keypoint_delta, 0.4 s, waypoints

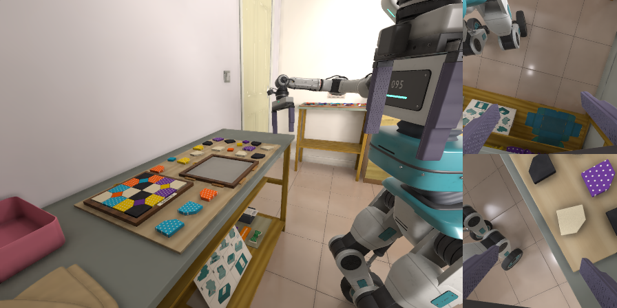R 264 272 1073, -1 95 -32, -40 29 87, 128. L 263 99 324, 0 100 0, -9 0 -100, 128. Base. Camera 1180, -1 34 94, 100 4 0

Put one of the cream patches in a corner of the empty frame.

R458523467455512505585497535 L500500500 B500500500
